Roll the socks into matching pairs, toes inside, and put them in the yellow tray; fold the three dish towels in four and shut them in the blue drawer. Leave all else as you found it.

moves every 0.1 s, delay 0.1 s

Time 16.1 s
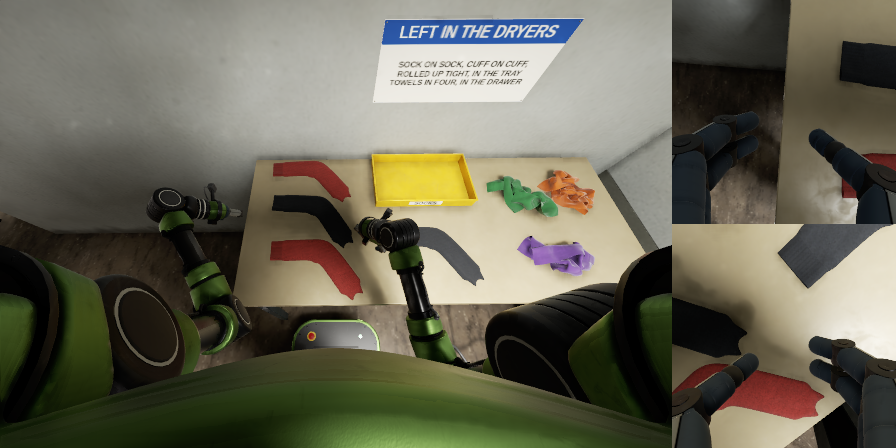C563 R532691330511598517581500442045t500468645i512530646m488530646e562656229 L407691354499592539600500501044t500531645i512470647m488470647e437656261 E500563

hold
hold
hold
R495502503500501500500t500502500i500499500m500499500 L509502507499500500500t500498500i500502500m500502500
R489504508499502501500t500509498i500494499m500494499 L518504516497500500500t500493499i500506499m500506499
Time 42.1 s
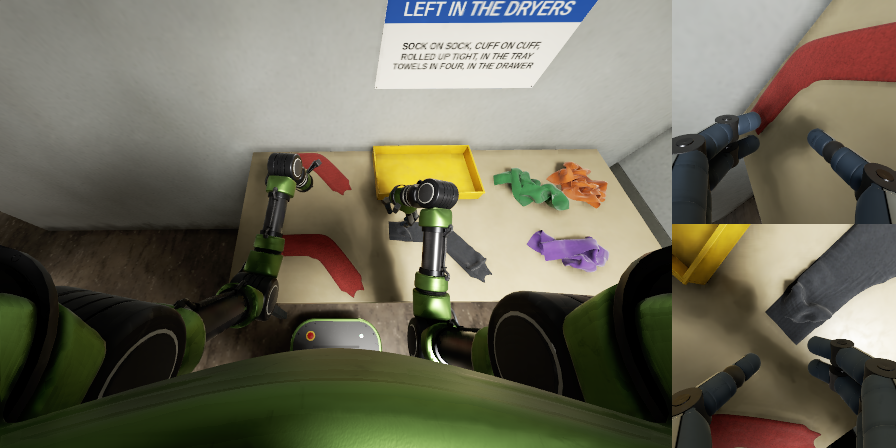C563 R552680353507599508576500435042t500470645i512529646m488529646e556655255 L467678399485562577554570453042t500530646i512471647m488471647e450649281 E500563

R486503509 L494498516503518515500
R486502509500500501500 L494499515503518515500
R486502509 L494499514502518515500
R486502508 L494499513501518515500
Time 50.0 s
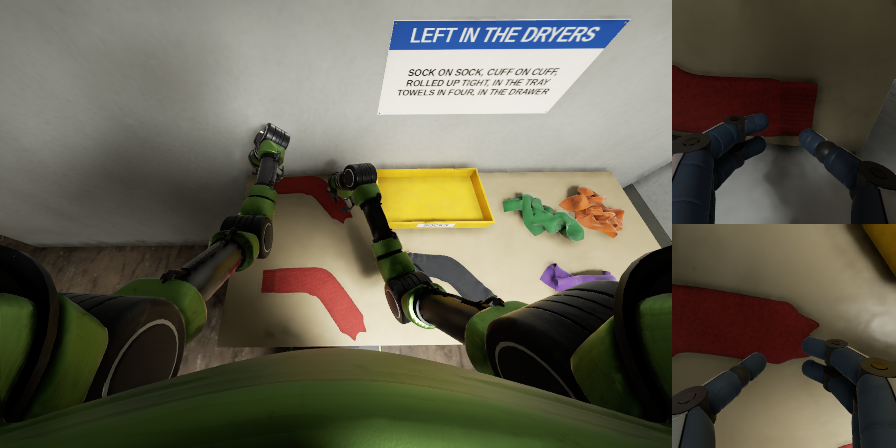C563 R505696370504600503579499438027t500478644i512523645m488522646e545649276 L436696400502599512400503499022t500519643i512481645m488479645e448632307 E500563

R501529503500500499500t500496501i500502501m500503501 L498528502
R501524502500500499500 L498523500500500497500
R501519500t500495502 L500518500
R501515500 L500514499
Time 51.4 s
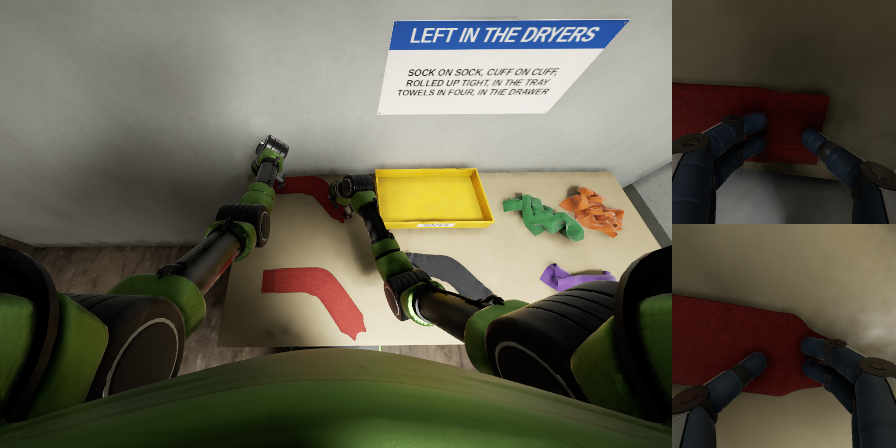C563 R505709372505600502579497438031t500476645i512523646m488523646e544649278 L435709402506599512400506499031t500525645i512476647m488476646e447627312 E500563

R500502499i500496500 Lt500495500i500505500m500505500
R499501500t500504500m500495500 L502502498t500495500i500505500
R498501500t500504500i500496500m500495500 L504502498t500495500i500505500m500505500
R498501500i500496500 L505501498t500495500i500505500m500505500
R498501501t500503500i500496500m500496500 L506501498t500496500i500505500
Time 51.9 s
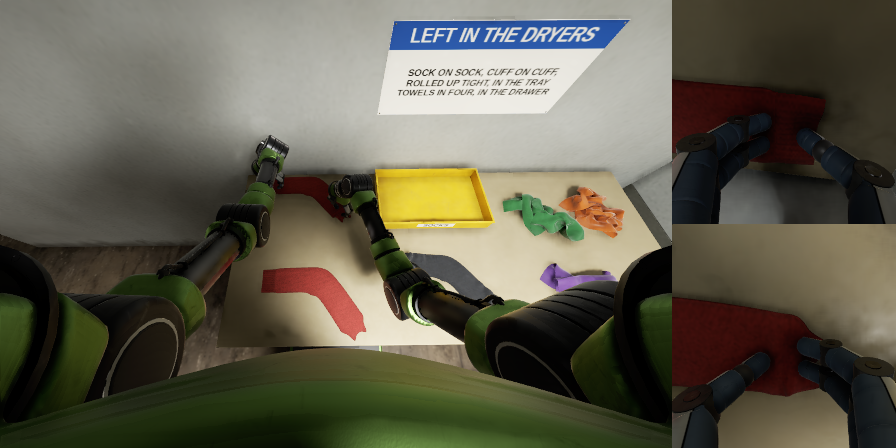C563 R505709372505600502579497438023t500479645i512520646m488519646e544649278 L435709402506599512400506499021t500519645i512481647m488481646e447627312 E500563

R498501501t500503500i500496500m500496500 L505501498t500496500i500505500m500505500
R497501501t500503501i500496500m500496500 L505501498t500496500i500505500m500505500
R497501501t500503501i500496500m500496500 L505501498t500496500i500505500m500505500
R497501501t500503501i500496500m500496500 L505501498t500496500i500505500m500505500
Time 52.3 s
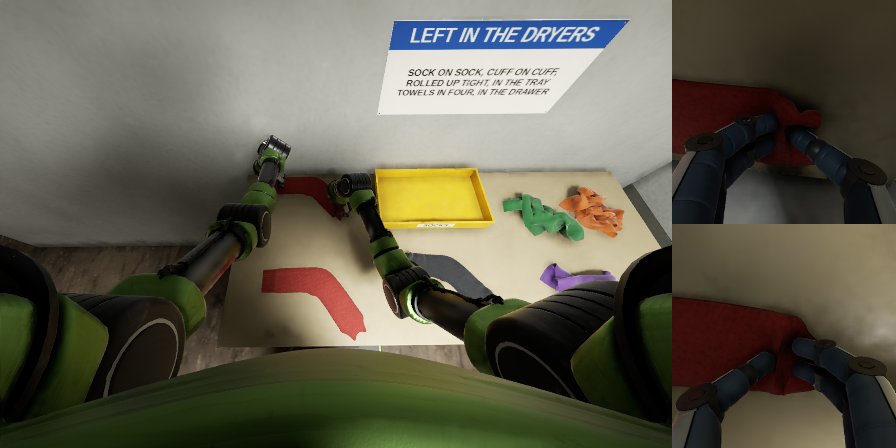C563 R504709373505600502579497438014t500483645i512515646m488514646e544648279 L436709402506599512400507499010t500514645i512487647m488487647e448627312 E500563

R497501501t500504500i500496500m500496500 L505501498t500496500i500505500m500505500
R497501502t500504500i500496500m500496500 L505501498t500496500i500504500m500505500
R497501502t500504500i500496500m500496500 L504501498t500496500i500504500m500505500
Rt500504500i500496500m500496500 L503501498t500496500i500504500m500505500
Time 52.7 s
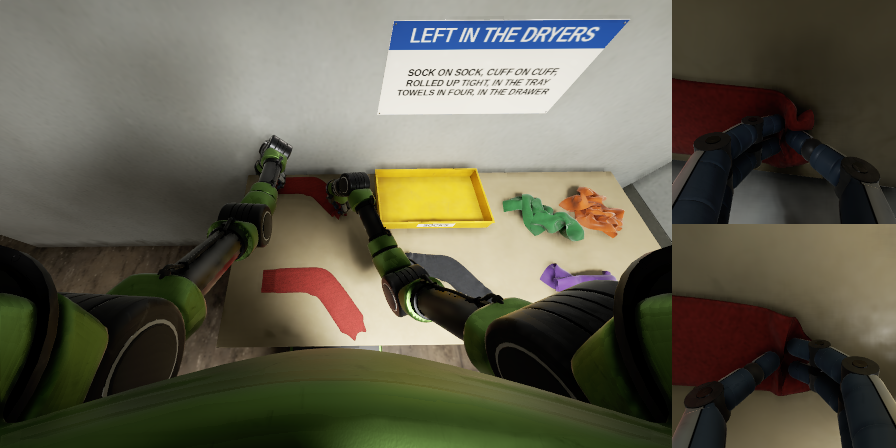C563 R503709373505600502579497438005t500488645i512511646m488510646e543648280 L438709402506599512400507499000t500510645i512492646m488492647e448627312 E500563

R499501500i500495500m500496500 Lt500496500i500504500m500505500
Rt500503500i500495500m500496500 Lt500499500i500505500m500506499
Rt500504500i500495500m500496500 Li500505500m500506499
Ri500494499m500495500 Lt500498499i500501500m500503499
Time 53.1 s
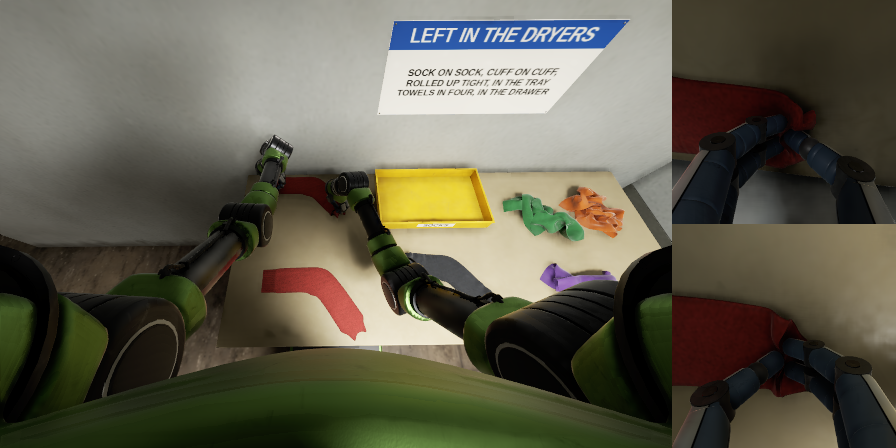C563 R502709374505600502579497438000t500491645i512507647m488507647e543647281 L438709402506599512400507499000t500509646i512495647m488495648e448627313 E500563

Rt500499500i500493499m500495500 Lt500488495i500507497m500509496
Rt500502499i500497499m500498499 Lt500480490i500513493m500515492
Rt500511495i500490496m500492496 Lt500474486i500518490m500520489
Rt500520490i500485492m500486493
Rt500525486i500480489m500482490 Lt500476486
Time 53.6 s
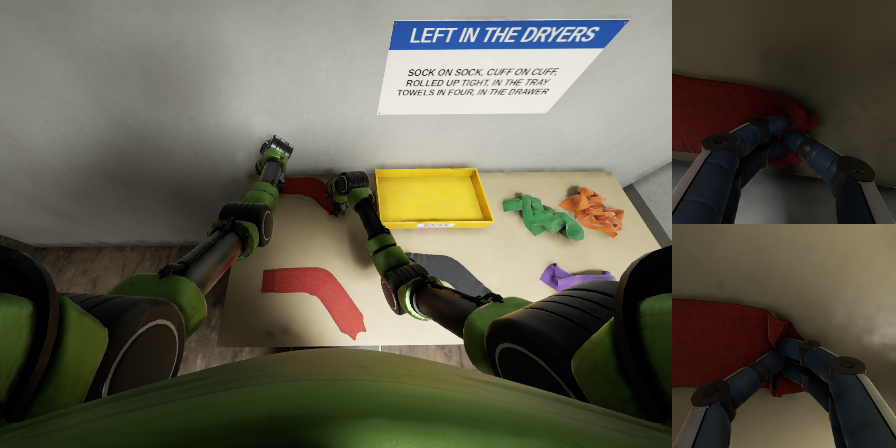C563 R502709374505600502579497438000t500491646i512505648m488505647e543647281 L438709402506599512400507499000t500508646i512496646m488497647e448627313 E500563

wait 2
Ri500481490 L501500498
R500497498 L501497497
R500491497 L501491496
R500483495 L500483495
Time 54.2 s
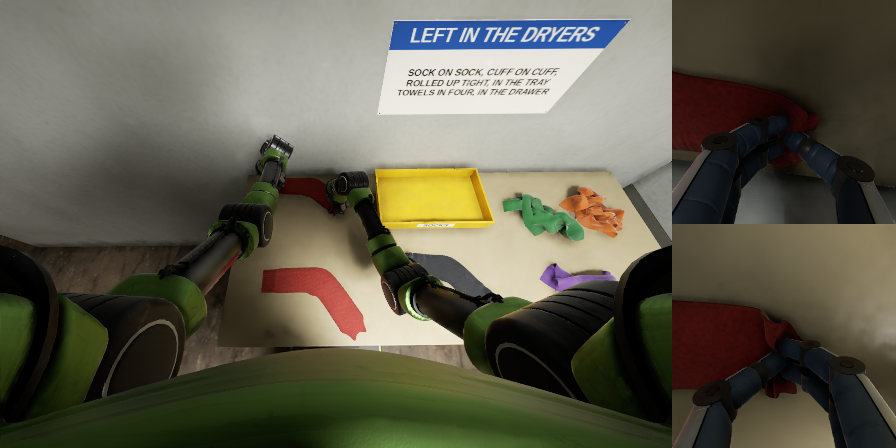C563 R502709374505600502579497438000t500493645i512504647m488503646e543647281 L439709401507599512400507498000t500507645i512496646m488497647e449627312 E500563

R501476494 L500475494
R501470492 L500469493
R501465491 L500465490
R501463490 L501462490500501500500
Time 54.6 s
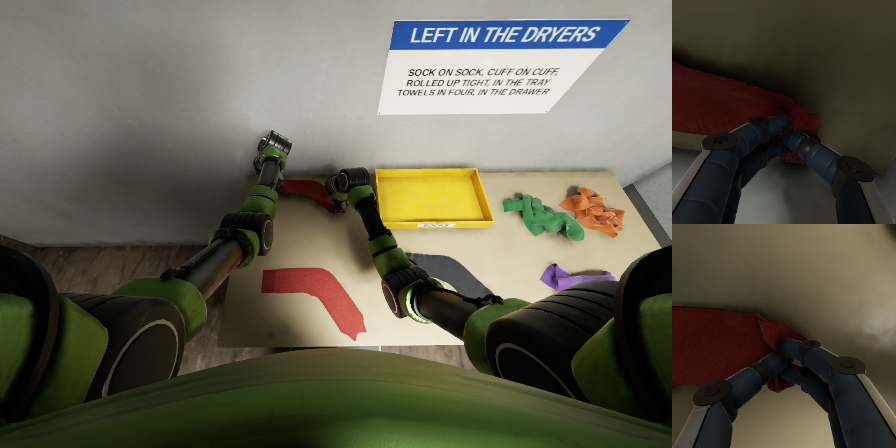C563 R502702372505600502579497438000t500494645i512504647m488503646e543648279 L439702400507599512400507499000t500507645i512496646m488497647e448631308 E500563

R501462489500501500500 L501461488500502500500
R500461488500502500500 L501460487
R500460486 L500460485500502500500
R500460485499502500500 L500460485500502500500
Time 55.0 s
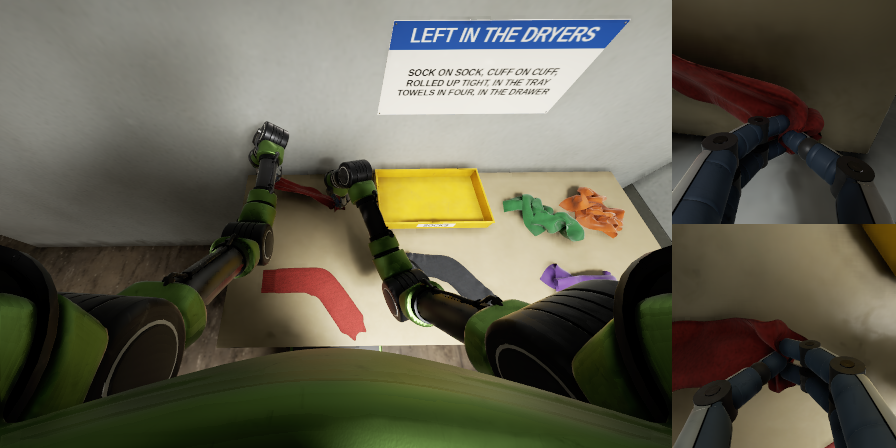C563 R502690369505600502578497438000t500494645i512504647m488503646e544649277 L439690397507599512400507500000t500507645i512496646m488497647e448635304 E500563

R501462485499502500500 L500462485
R501467487 L501467487
R501474489 L501474489500501500500
R500483492500501499500 L501483492
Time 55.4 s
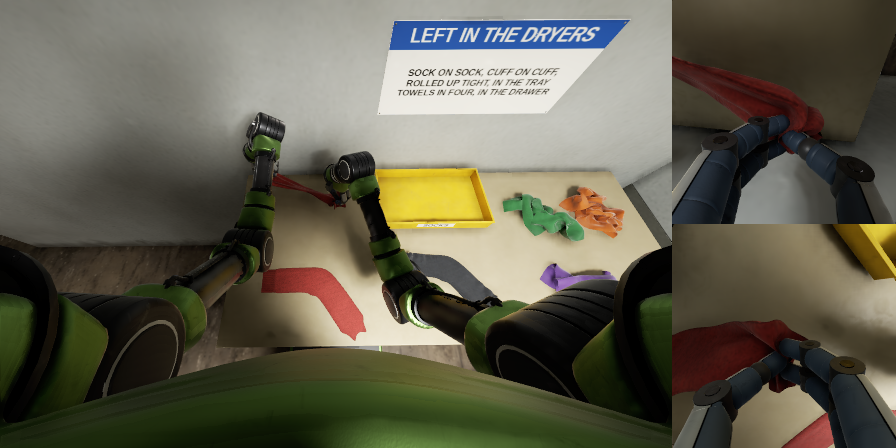C563 R502679365505600502577497436000t500494645i512504647m488503646e543649276 L439679393507599512400507502000t500507645i512496646m488497647e448637300 E500563

hold
hold
hold
R501499499
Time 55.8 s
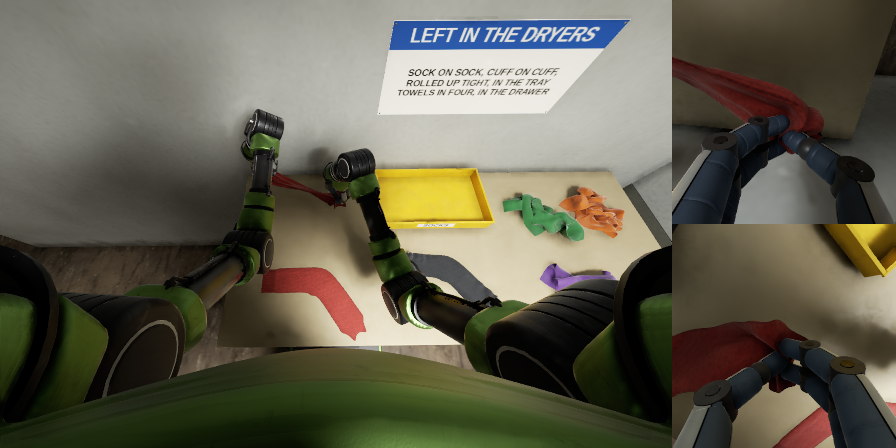C563 R502676364506600502576496436000t500494645i512504647m488503646e543649276 L439676391507599512400507502000t500507645i512496646m488497647e448638300 E500563

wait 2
B496498500
B486495500
B472490500
B459486500
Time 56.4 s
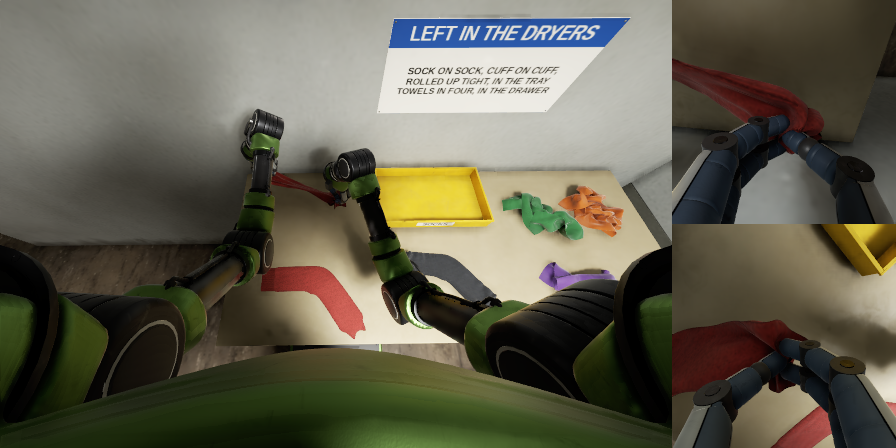C563 R504676360506600501576496436000t500494645i512504647m488503646e545649271 L440677388507599511400507502000t500507645i512496646m488497647e450638294 E500563

B449482500
B442480500
B439479500
B439479499
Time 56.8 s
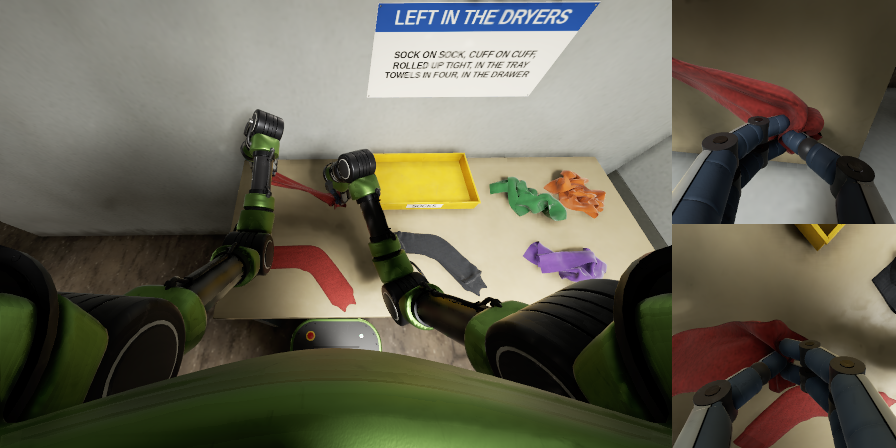C563 R503675360506600502576497436000t500494645i512504647m488503646e543649275 L440674388507599512400507502000t500507645i512496646m488497647e448638299 E500563

B443480499
B450483500
B460486500
B472490500
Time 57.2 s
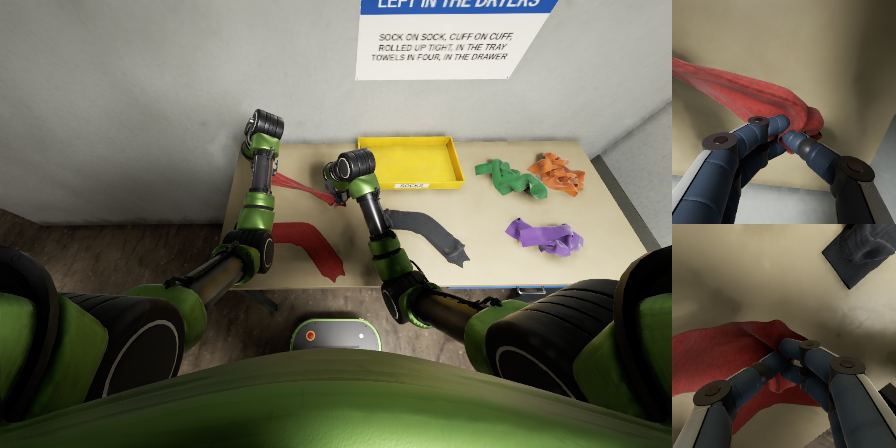C563 R501674361506600502576497436000t500494645i512504647m488503646e541648276 L438674389507599512400507502000t500507645i512496646m488497647e446636300 E500563

B485495500
hold
hold
hold
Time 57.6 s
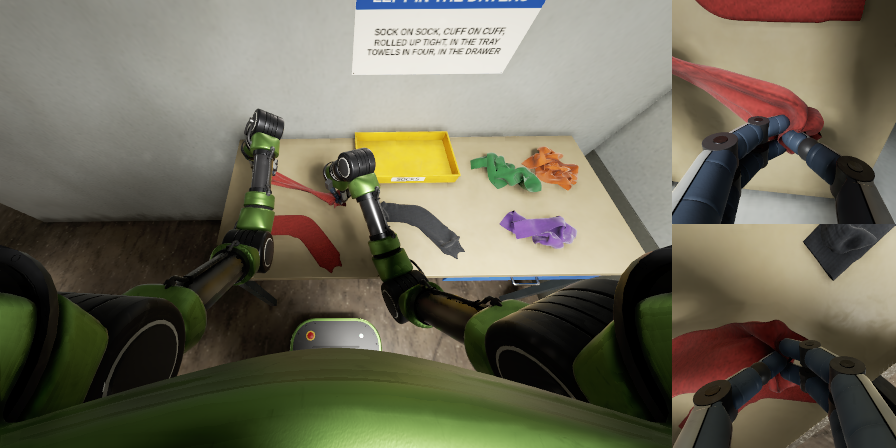C563 R504675364506600502576497435000t500494645i512504647m488503646e544648276 L441674392507599512400507503000t500507645i512496646m488497647e450636300 E500563

hold
hold
hold
hold
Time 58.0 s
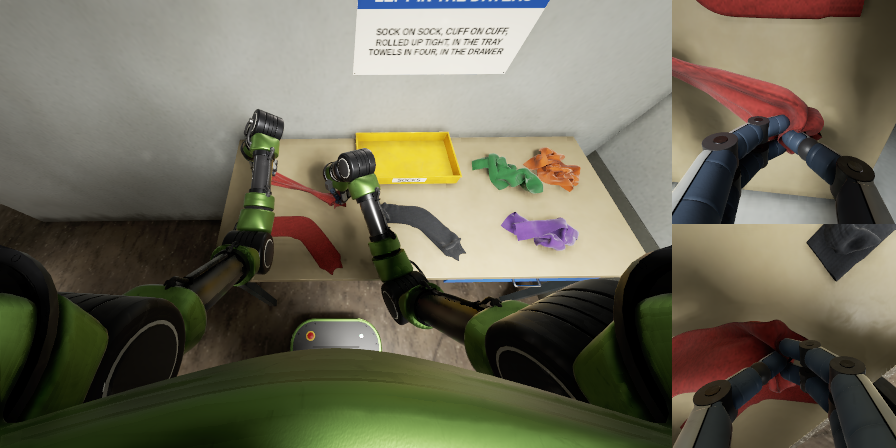C563 R502681364506600502576496435000t500494645i512504647m488503646e542654276 L439680392507599512400507503000t500507645i512496646m488497647e447643301 E500563

hold
hold
hold
hold
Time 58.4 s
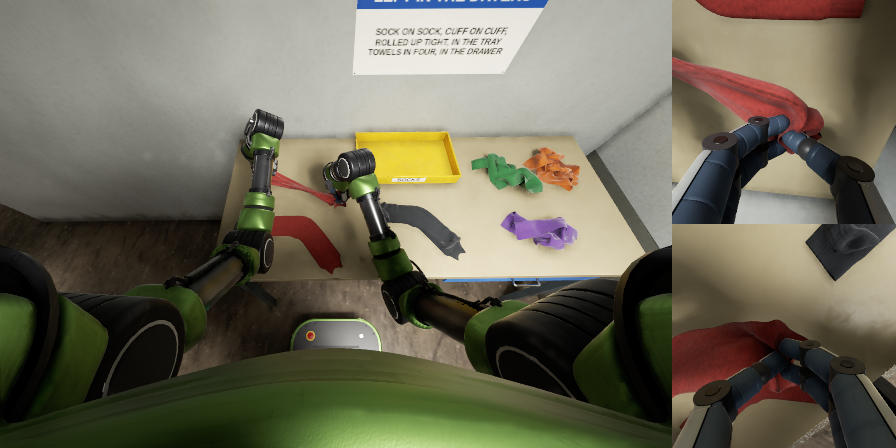C563 R505675362506600502576496435000t500494645i512504647m488503646e545648274 L441674390507599512400507503000t500507645i512496646m488497647e450636298 E500563

hold
hold
R501501493 L501500494
R501503487 L502502488
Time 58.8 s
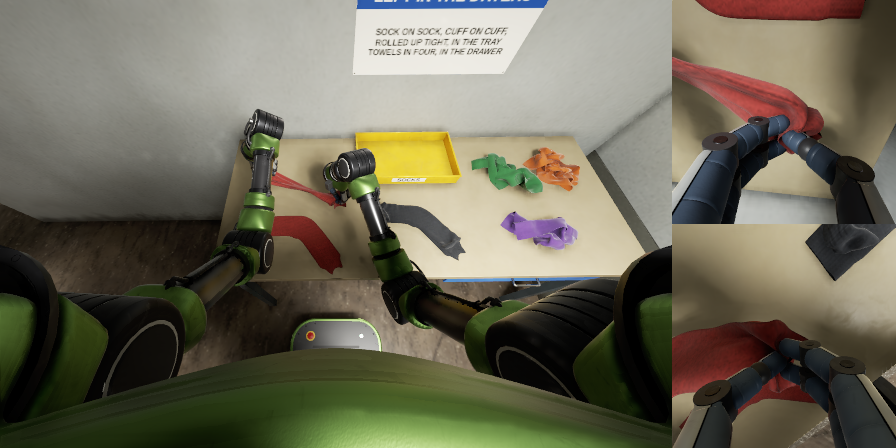C563 R505674362506600502576496435000t500494645i512504647m488503646e545648274 L442674390507599512400507503000t500507645i512496646m488497647e450636298 E500563

R501505477 L502505480
R500507470 L503507473
R500509465 L503509469
R500511463 L503511467
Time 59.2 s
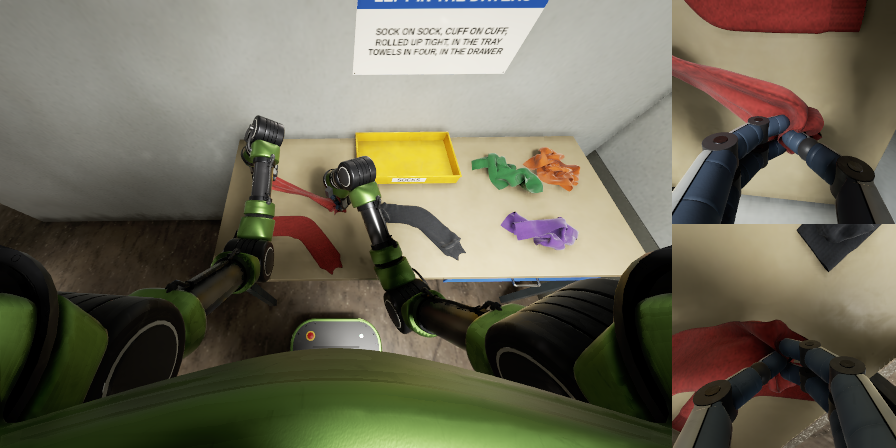C563 R502682358506600502576496435000t500494645i512504647m488503646e543656272 L439682387507599512400507503000t500507645i512496646m488497647e447645297 E500563

R500513465 L502513468
R500514467 L501514470
R499515470 L500515473
R498516473 L499516475
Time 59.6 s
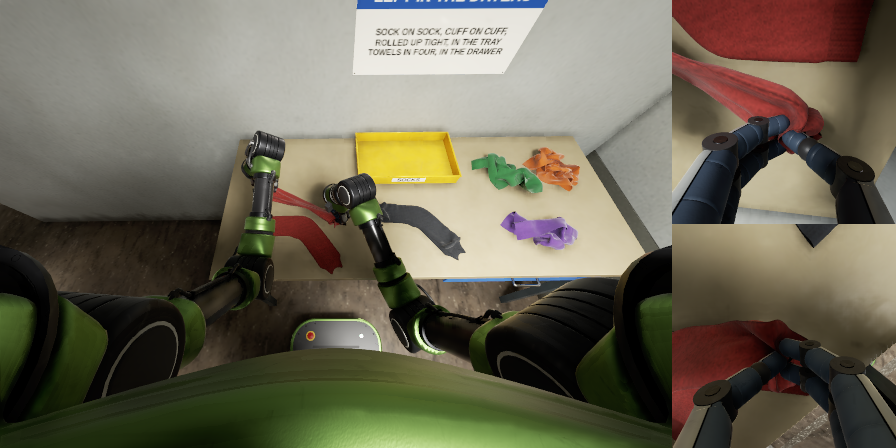C563 R505680345506600502576497435000t500494645i512504647m488503646e550652260 L443680375507599512400507503000t500507645i512496646m488497647e450644285 E500563

R496517476 L496517477
R494518478 L494518479
R492519481 L491519480
R491520482 L490520482
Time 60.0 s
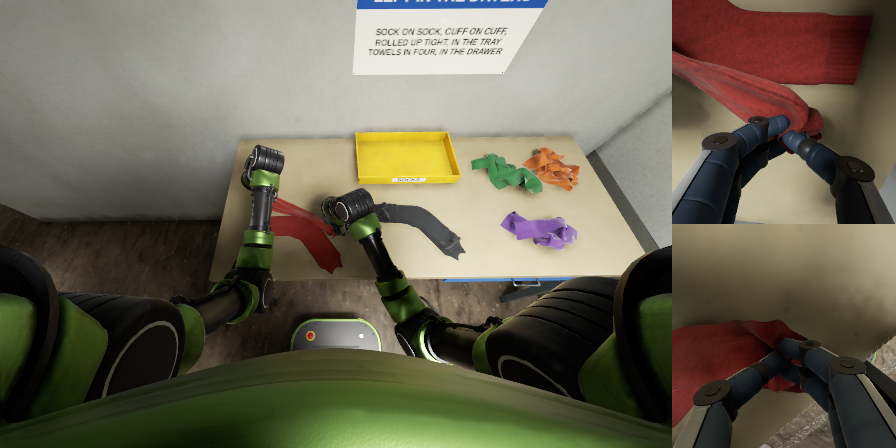C563 R503686338506600502576496435000t500494645i512504647m488503646e552653253 L441686368507599512400507503000t500507645i512496646m488497647e449648278 E500563

R490521483 L490520482
R490520483 L490520483
R491519483 L491519483
R492519483 L491518483
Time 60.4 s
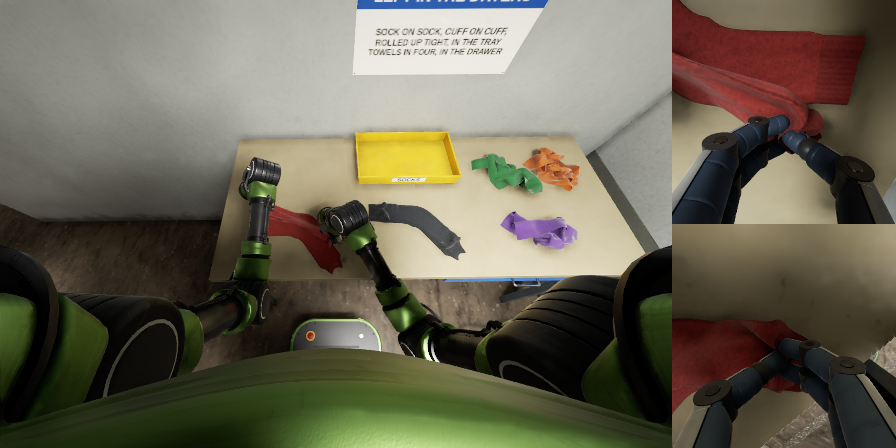C563 R500692333506600502576496435000t500494645i512504647m488503646e554654249 L438692363507599512400507503000t500507645i512496646m488497647e448650272 E500563

R492518483500500501500 L492518483
R493518484 L493517484
R493517484 L493517484
R494517485 L494516485
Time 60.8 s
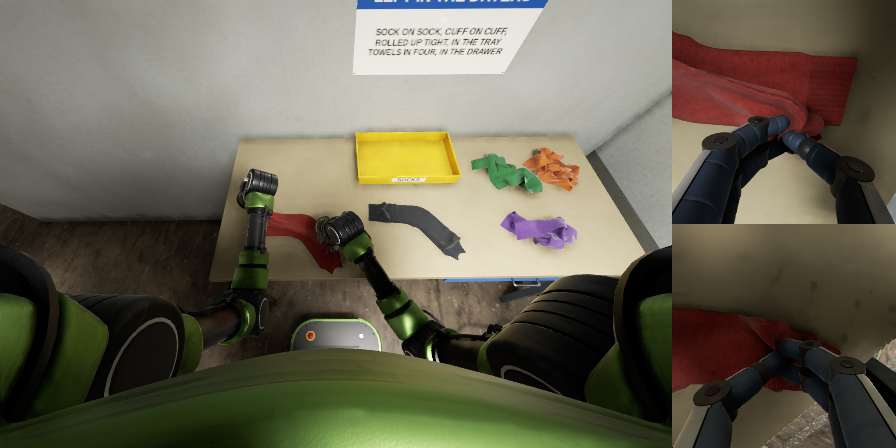C563 R498698328506600502576497435000t500494645i512504647m488503646e556654246 L436698359507599512400507503000t500507645i512496646m488497647e448651266 E500563

R494516486 L494517486
R495516487 L495516487
R496515489 L495515489
R497513492 L496513491
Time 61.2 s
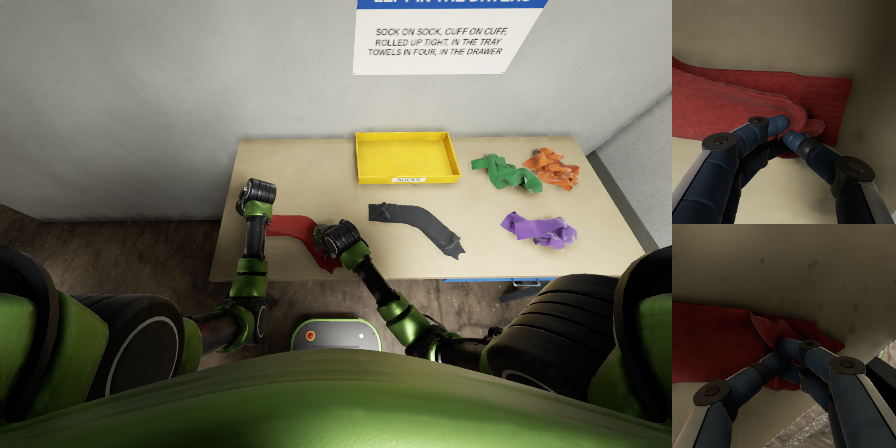C563 R496703324506600502576497435000t500494645i512504647m488503646e558654243 L434703354507599512400507503000t500507645i512496646m488497647e447652262 E500563

R497511494 L498510494
R498508496 L499508496
R499505497
L500502498
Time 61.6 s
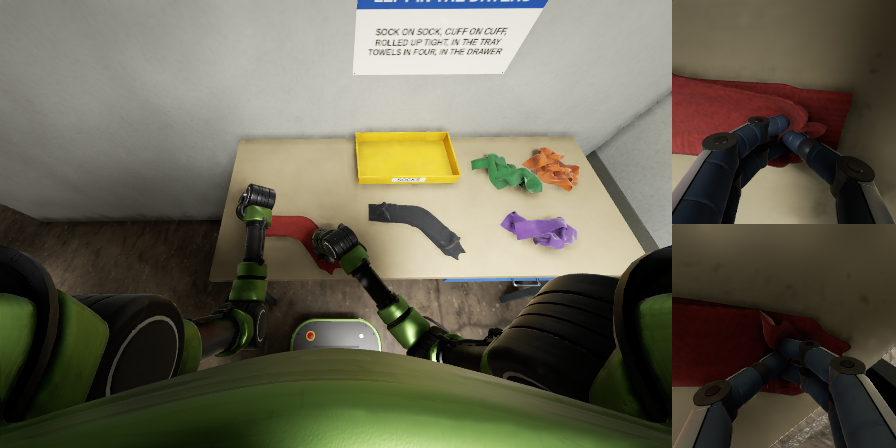C563 R495707323506600502576497435000t500494645i512504647m488503646e559654243 L433706353507599512400507503000t500507645i512496646m488497647e447653259 E500563

hold
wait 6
R501500499t500521488i500482490 L499500499t500477487i500516491m500518490
R502500498t500511493i500491494m500494496 L498500499t500488492i500507495m500508494
R503501497t500492499i500510499m500512500 L497501499t500508498i500488499m500489499
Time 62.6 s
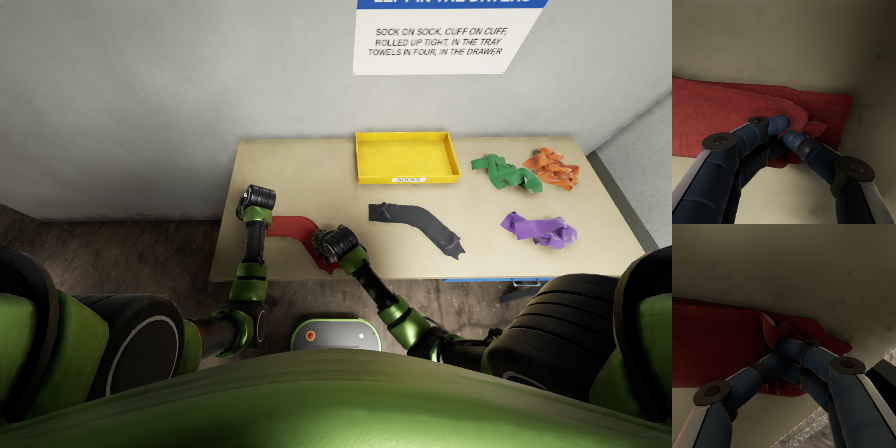C563 R495707323505600502576497435000t500494645i512504647m488503646e559654242 L433707353507599512400507503000t500507645i512496646m488497647e447653259 E500563

R503501497t500478501i500519500m500523501 L497501499t500518500i500477500m500474500
R503500497t500477502i500521500m500522501 L496500499t500525502
R503500497t500480502i500519501m500521501 L496500500t500520502i500480502m500480501
R503500497t500487500i500511500m500516500 L496499500t500513501i500490501m500491500
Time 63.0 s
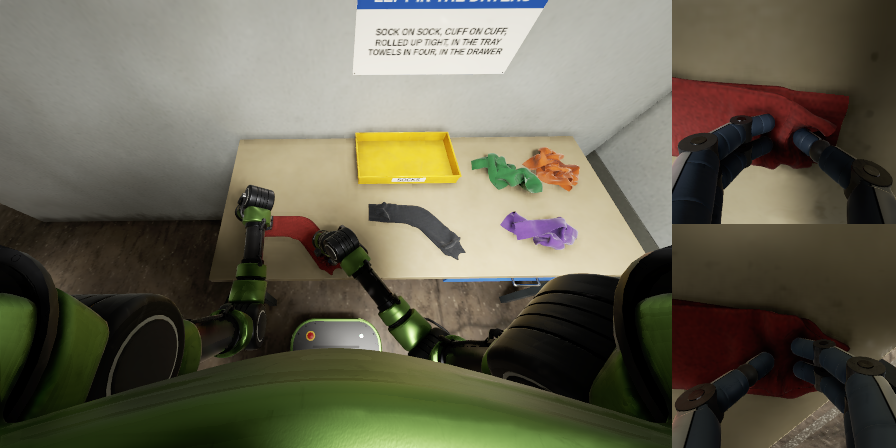C563 R496707322505600502576497435023t500478645i512518646m488519646e559654242 L432707353507599512400507503025t500521645i512480646m488478647e447653259 E500563

R503500497t500491500m500507500 L496500500t500508500
R503500497t500493500i500502500m500501500 L496500499m500499500
R503500497t500498500i500499500m500499500 L496500499t500504500
R503500496t500509499i500493499m500494499 L496500499
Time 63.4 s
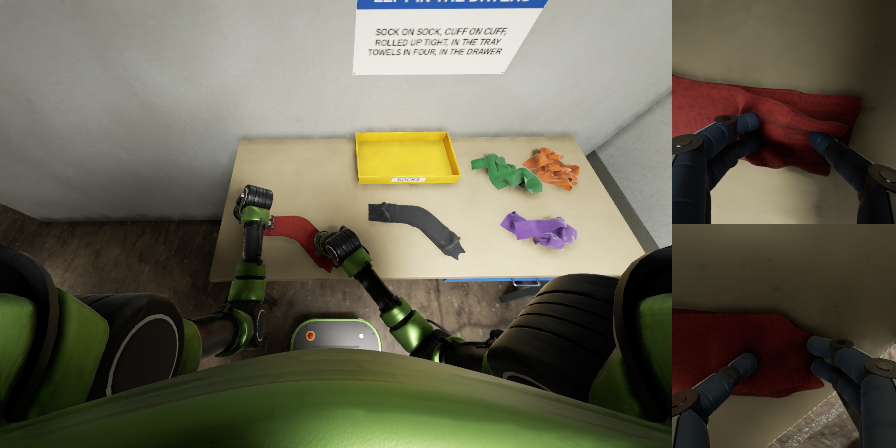C563 R497707321505600502576497435047t500466645i512529646m488532646e560654241 L430707353507599512400507503045t500532645i512471647m488470647e447653259 E500563

R504500496t500520496i500487497m500488498 L496500499
R504500496t500526493i500482495m500483496 L496500499t500499500i500502499m500503499
R504500496t500518495 L496500499t500495499i500505499m500505499
R503500497t500507499i500493499m500493499 L496500499t500491499i500507499m500507499
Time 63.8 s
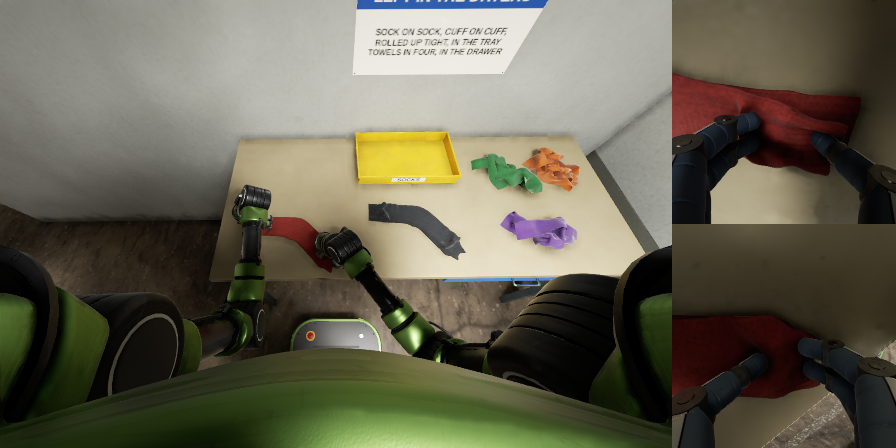C563 R498707320505600502576497435021t500481642i512518644m488521644e561654240 L429707353507599512400507503045t500533645i512471646m488470647e446653259 E500563

R503500497t500485505i500513504m500510503 L496500499
R503499497t500481506i500518505m500514504 L496499500t500496500
R503499497m500513503 L496499500i500502500m500502500
Rt500490502
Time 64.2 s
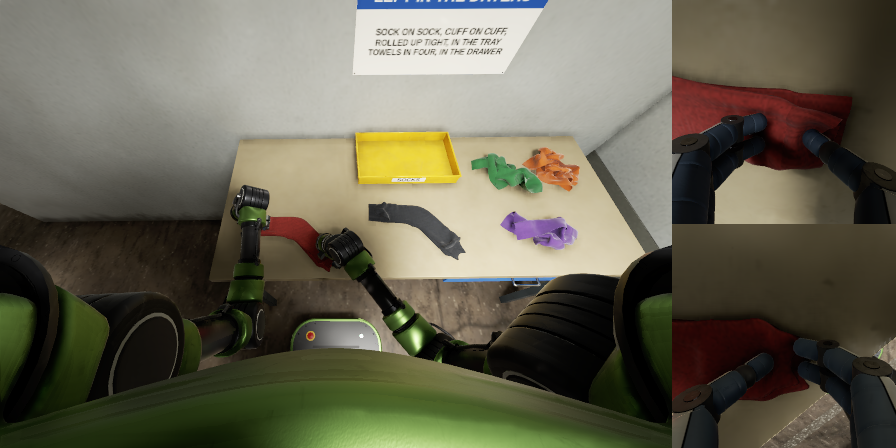C563 R499708320505600502576497435026t500478644i512521646m488522645e562654239 L428707353507599512400507503031t500525644i512477646m488476646e446653259 E500563

Rt500494501 Lt500501501
Rt500495501 Li500500501
Rt500496501
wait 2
Rt500498500
hold
Lm500500501
Rt500499500
Lt500501500
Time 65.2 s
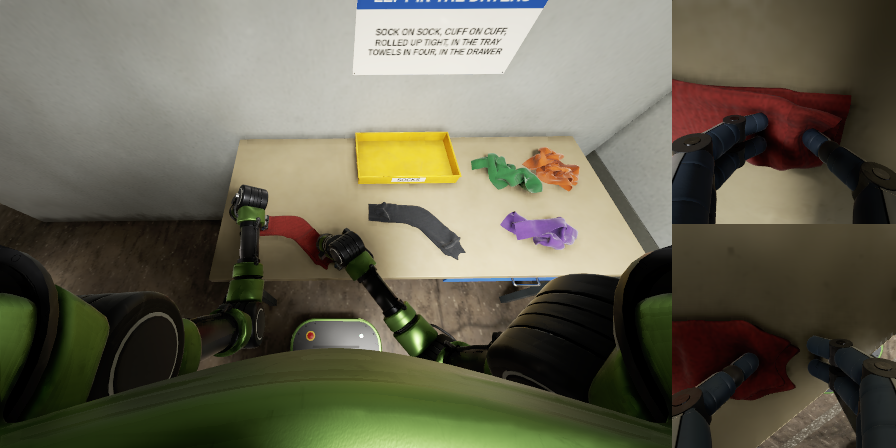C563 R499707319505600502576497435043t500468646i512529647m488529647e562654238 L427707353507599512400507503031t500525645i512478647m488477647e446653260 E500563

hold
R500500499t500500501
R500497499t500501500 L500496499
R500492499 L500491499
R500487499 L500485499
R500481499 L501481499
R500478499 L501478499t500505501i500492500m500493500
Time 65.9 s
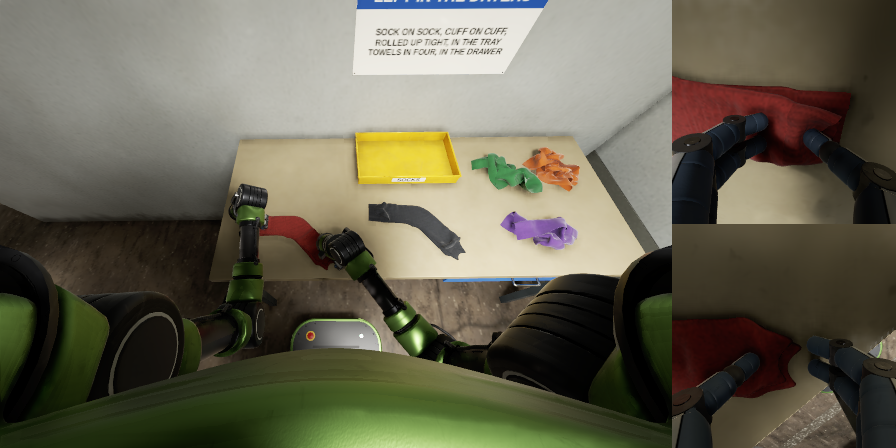C563 R499706319505600502576497435042t500469646i512529647m488529647e562654238 L427705353507599512400507503031t500526645i512478647m488477647e446653259 E500563

R501476499 L501477499500501501500
R503477500501501500500 L501478499499502501500
R506477500501503499500 L501479498498504501500t500502500i500497500
R510478500501504499500 L502480498498505501500
